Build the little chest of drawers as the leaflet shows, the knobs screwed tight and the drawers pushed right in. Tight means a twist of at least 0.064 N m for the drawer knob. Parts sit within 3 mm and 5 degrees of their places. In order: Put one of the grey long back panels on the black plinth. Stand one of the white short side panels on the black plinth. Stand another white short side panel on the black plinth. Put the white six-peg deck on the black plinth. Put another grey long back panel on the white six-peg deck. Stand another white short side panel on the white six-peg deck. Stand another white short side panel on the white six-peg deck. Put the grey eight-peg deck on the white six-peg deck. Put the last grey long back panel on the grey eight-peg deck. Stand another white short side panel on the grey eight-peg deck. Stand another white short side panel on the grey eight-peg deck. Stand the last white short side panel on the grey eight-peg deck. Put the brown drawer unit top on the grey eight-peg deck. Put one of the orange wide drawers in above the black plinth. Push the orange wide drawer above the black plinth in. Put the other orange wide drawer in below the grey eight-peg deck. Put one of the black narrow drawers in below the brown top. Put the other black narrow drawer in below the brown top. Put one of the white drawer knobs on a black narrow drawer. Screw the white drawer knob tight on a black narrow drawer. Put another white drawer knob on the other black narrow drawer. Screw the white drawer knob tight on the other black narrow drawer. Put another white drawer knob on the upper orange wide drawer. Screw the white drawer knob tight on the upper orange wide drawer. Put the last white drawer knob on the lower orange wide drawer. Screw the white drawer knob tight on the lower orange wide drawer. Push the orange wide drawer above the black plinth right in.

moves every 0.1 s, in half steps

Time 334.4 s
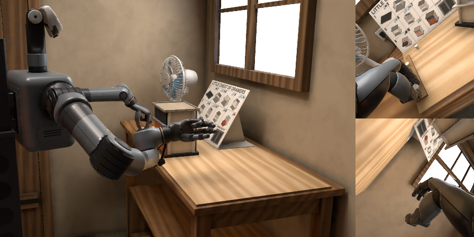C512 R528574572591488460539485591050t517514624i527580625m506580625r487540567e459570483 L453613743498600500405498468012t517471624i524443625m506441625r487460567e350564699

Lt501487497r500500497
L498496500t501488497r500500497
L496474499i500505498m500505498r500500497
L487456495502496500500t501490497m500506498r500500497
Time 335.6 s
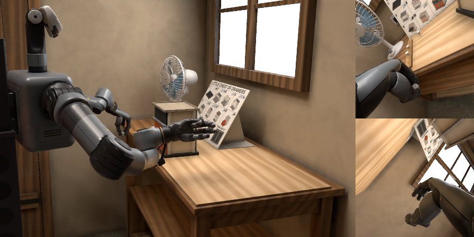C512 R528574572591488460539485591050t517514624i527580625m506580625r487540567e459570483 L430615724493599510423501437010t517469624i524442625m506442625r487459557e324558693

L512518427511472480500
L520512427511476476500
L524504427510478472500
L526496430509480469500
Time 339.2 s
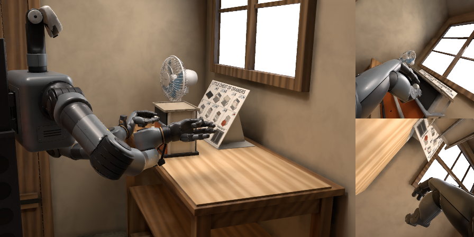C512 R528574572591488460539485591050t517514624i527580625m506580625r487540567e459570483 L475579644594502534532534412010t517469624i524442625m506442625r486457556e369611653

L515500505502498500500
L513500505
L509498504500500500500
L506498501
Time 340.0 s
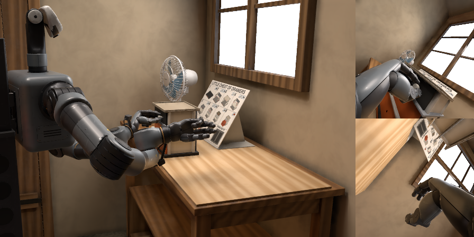C512 R528574572591488460539485591050t517514624i527580625m506580625r487540567e459570483 L479579646594502535532535412010t517469624i524442625m506442625r486457556e372610653

L502500500523500509500e500490527
L500500498546500516500
L500500500574502526500
L500500500597502534500
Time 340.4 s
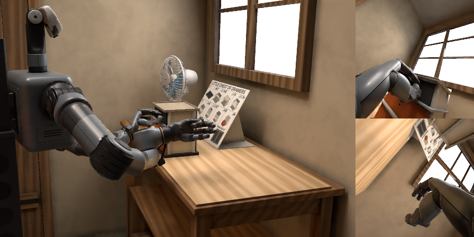C512 R528574571591488460539485591050t517514624i527580625m506580625r487540567e459570483 L479579646594502535523573435010t517469624i524442625m506442625r486457556e371606662

L500500500606502538500t501489497e479434604
L502500500608502538500t501487496i500507497m500506497
L500500500608502538500t501486496m500507497
L500500498608502538500
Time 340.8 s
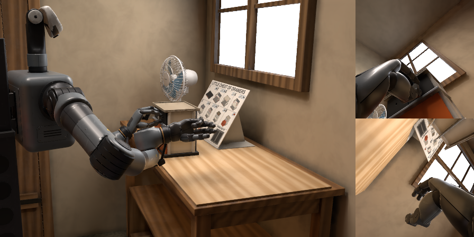C512 R528574572591488460538485591050t517514624i527580625m506580625r487540567e459570483 L479579645593501535495600509010t518469624i524442624m506442625r486457556e366591683

L500502498610502538500
L500502500608504538500
L498502500608504538500e474392554
L498502500606502538500
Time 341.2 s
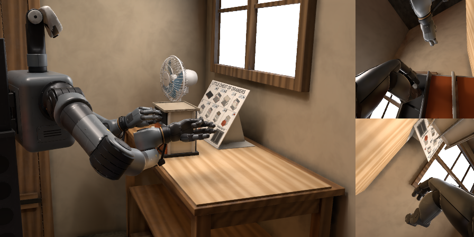C512 R527574572591488460539485591050t517514624i527580625m506580625r487540567e459570483 L480579645594500535474566570010t518469624i524442624m506442625r486457556e360570697

L500500500597502535500
L500500500587502531500e492430519
L498500500580502528500e504422517
L498498500576502527500
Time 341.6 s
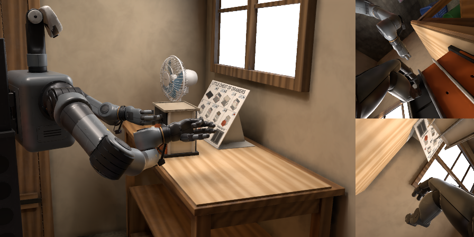C512 R528574572591488460539485591050t517514624i527580625m506580625r487540567e459570483 L480579646594500534466493594010t518469624i524443624m506442625r486457556e358554701

L500498498574502526500
L500498500574500526500e548384496
L499500504574498525500e545400491
L500500502574500526500e549418482
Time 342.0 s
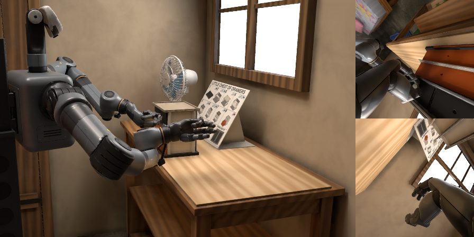C512 R528574571591488460539485591050t517514624i527580625m506580625r487540567e459570483 L480578645594499533473439575010t518469624i524443624m506442625r486457556e367532701

L500500500583500531500e568406468
L500502500595500533500
L500500500604500537500
L500500500608498538500
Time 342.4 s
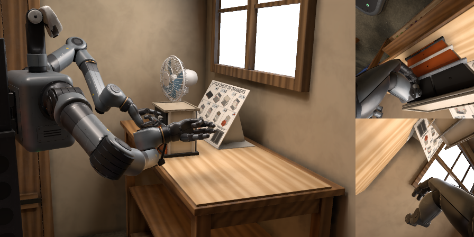C512 R527574572591488459539485591050t517514624i527580625m506580625r487540567e459570483 L480578645595499531491403525010t518469624i524443624m506442625r486457556e384510690

L498500500608498538500
L498498500608498538500
L500500498610498538500
L500500498610500538500
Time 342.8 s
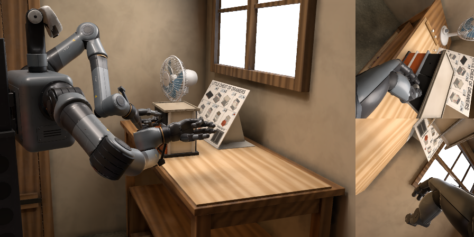C512 R527574571591488459539485591050t517514624i527580625m506580625r487540567e459570483 L480578645595501531521424438010t518469624i524443624m506443625r486457556e406495663

L501500496609500536500t499486496
L501500496605500535500e565532381
L501502494588500529500e550550439
L500502492565500522500e534550483
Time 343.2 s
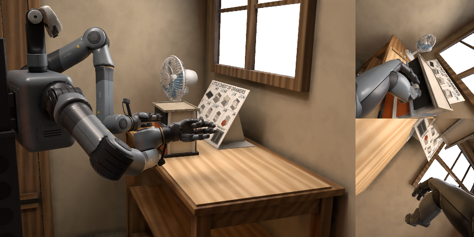C512 R528574571591488459539485591050t517514624i527580625m506580625r487540567e459570483 L480578644595503532532483407010t517469624i524443624m506442625r486457556e419499641

L497504493536500512500e520534494
L497504493
L495504493
L493504492
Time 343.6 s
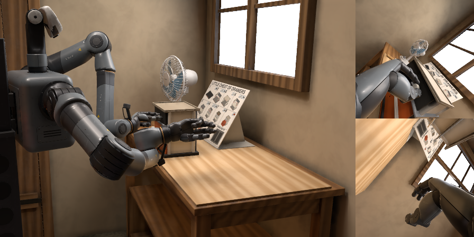C512 R528574571591488460539485591050t517514624i527580625m506580625r487540567e459570483 L479578644595502532532500405010t517469624i524443624m506442625r486457556e421503640

hold
hold
hold
Lt500492498i500503499m500504498
Lt500499500i500501500m500501500
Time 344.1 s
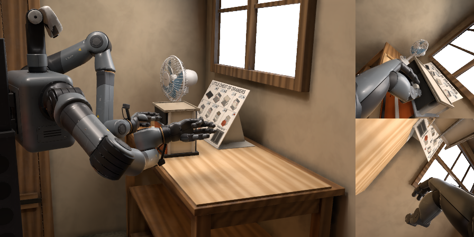C512 R528574572591488460539485591050t517514624i527580625m506580625r487540567e459570483 L479578644595502532532500405011t517469624i524442624m506442625r486457556e421503640

L499502496t500501500i500499500m500499500
L497502495497500497500t500501500i500499500m500499500
L491502494478500489500t500502500i500498500m500498500
L487502493455500480500t500502500i500498500m500497500
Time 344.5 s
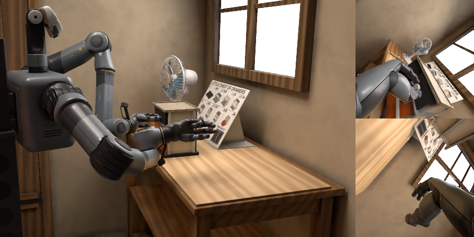C512 R528574571591488460539485591050t517514624i527580625m506580625r487540567e459570483 L478578643595501532532487406015t517471624i525440625m506440625r486457556e420503641

L489500495428500472500t500505499i501493499m500492499r500501503
L490498498407500467500t500503500i501493500r500501505
L494498501399500464500t500501500m500496500r500501505
L498498502397500463500m500499500r500501505
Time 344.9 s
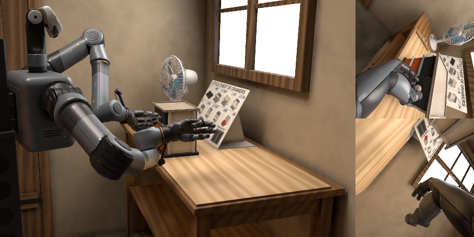C512 R528574571591488460538485591050t517514624i527580625m506580625r487540567e459570483 L476578643594499533521424438025t517474624i525433625m506433625r487458561e411500662

L500500502397500465500r500501505
L500500502397502463500r500501504
L500502502397502463500r500501503
L500502502397502463500
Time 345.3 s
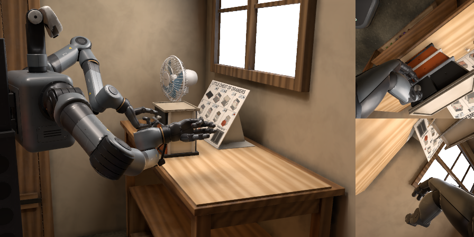C512 R528574572591488460538485591050t517514624i527580625m506580625r487540567e459570483 L476578644594499535499400501025t517474624i525433625m506433624r487460566e390509687

L500500500397502463500
L500500498398502461500
L502502500408502463500e405610543
L500504502415504467500e417604525
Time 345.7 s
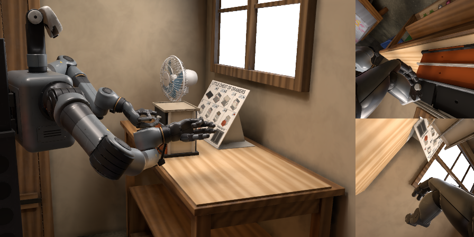C512 R527574572591488460538485591050t517514624i527580625m506580625r487540567e459570483 L476578644593499536472437572025t517474624i525433625m506433624r487460567e368531701

L500504502422504471500e432602512
L500504500426502474500e444602502
L500504498430502474500e451614491
L500506498430502472500e455622480
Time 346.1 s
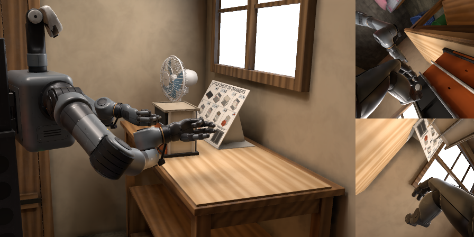C512 R528574572591488460538485591050t517514624i527580625m506580625r487540567e459570483 L476578644594500535465490593025t517474624i525433625m506433624r487460567e356552702

L500508502430500474500
L502506502428498474500
L504502501417498469500
L503498497404500463500
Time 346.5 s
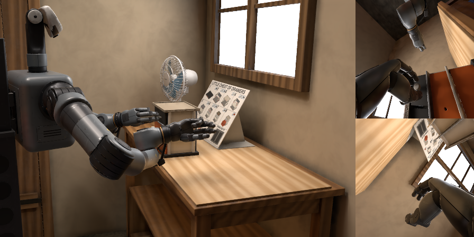C512 R527574572591488460539485591050t517514624i527580625m506580625r487540567e459570483 L476579645593500536469551580025t517474624i525433625m506433624r487460567e351572696

L501496496398502461500
L500498498398500461500
L500498498399500464500e531584441
L498500498405500467500
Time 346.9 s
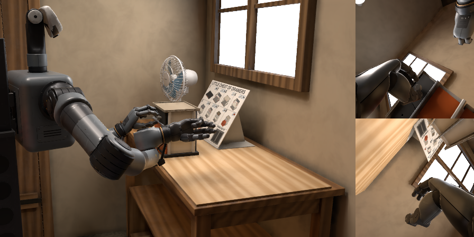C512 R528574572591488460539485591050t517514624i527580625m506580625r487540567e459570483 L476579644594501535492597521025t517474624i525433625m506433624r487460567e356590685

L500500498409498468500
L500500500411498468500
L500500500405498467500
L500500500399498466500
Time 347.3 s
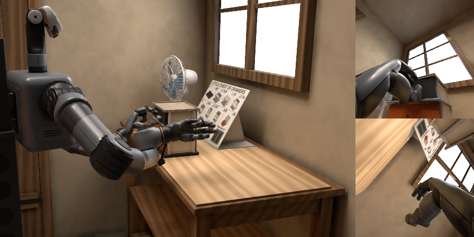C512 R528574572591488460539485591050t517514624i527580625m506580625r487540567e459570483 L475579644594501535516587454025t517474624i525433625m506433624r487460567e361605668

L502498500397498465500
L504500501401498466500e531536404
L508502502418500472500e533518432
L513500505439500480500e529508451
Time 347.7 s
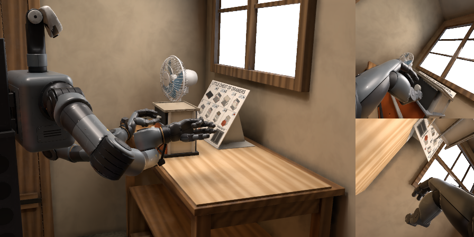C512 R528574571591488460539485591050t517514624i527580625m506580625r487540567e459570483 L476579645594501535531541414025t517474624i525433625m506433624r487460567e367613649

L513500505467500491500
L510500502
hold
L502500500500500500500
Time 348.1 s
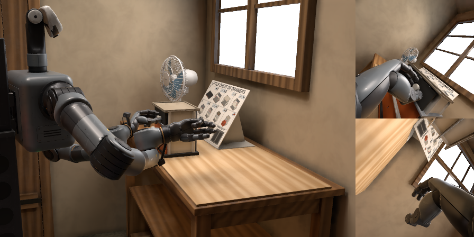C512 R528574572591488460539485591050t517514624i527580625m506580625r487540567e459570483 L478579645594502535533526409025t517474624i525433625m506433624r487460567e370613646

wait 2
Lt500496500i500503500m500503500
Lt500494500i500505500m500505500
Li499505500m500505500
Lt500495500i499505500m500505500
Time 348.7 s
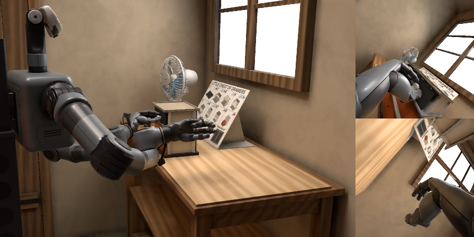C512 R528574572591488460539485591050t517514624i527580625m506580625r487540567e459570483 L478579645594502535533526409017t517470624i525436625m506436625r487460567e370613646

Lt500495500i499506500m500505500
Lt500500499i499506500m500501500
Lt500495498i500502499m500501499
Lt501491497i500502498m500503498r500500498
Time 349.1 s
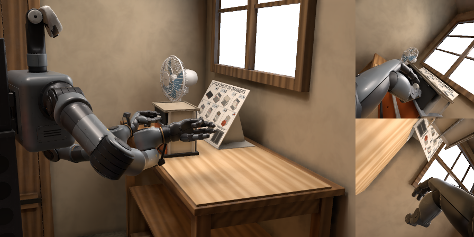C512 R528574572591488460539485591050t517514624i527580625m506580625r487540567e459570483 L478579645594502535533526409013t517469624i525440625m506439625r487460567e370613646

L500500500503500503500r500500497
L500500500521500509500i500503499r500500497
L502500500544500516500i500504499r500500497
L503500503571502524500r500500497
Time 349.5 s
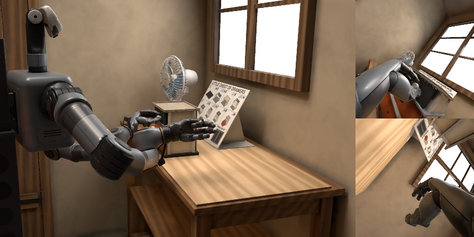C512 R528574571591488460539485591050t517514624i527580625m506580625r487540567e459570483 L478579645594502535531543415011t517467623i525439625m506439624r487460563e369612650

L503500503593502533500t500492498r500500497
L502498502601502534500i500504499m500504499r500500497
L502498500603502535500t500491498i500505499r500500497e476438607
L504500501605502535500t500490497m500505498r500499498
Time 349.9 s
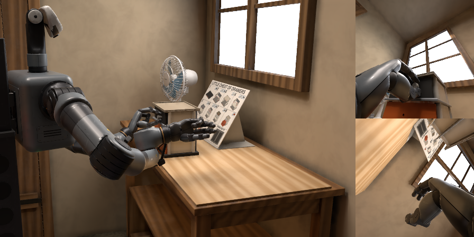C512 R528574572591488460538485591050t517514624i527580625m506580625r487540567e459570483 L479579646594502535511594467011t517467623i525440625m506439625r487460559e365602671

L504502501603504535500r500499498
L502500500603504535500i500505498r500499499
L500500500603502535500r500499499
L500500500605502535500
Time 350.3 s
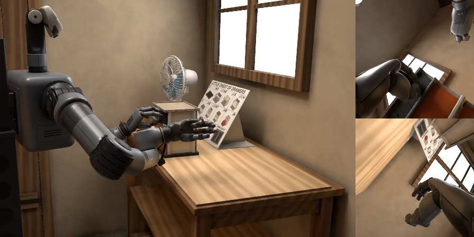C512 R528574572591488460538485591050t517514624i527580625m506580625r487540567e459570483 L480579646594500534485590541011t517467623i525440625m506440624r487459557e359585689

L500500500604502537500
L498500500603500537500
L498498500599502534500e483428529
L498498500588502529500e495438521
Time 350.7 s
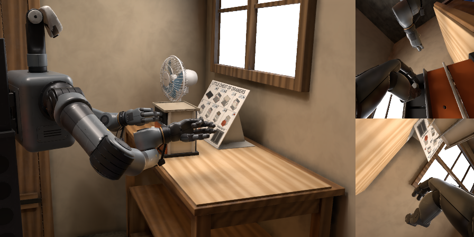C512 R528574572591488460539485591050t517514624i527580625m506580625r487540567e459570483 L480579646594500535468538587011t517467623i525440624m506440624r487458557e355567698

L498498498573502524500e512428521
L500498498567502523500
L502498500569500523500e542386515
Re500498500 L500498502573500524500e546384506
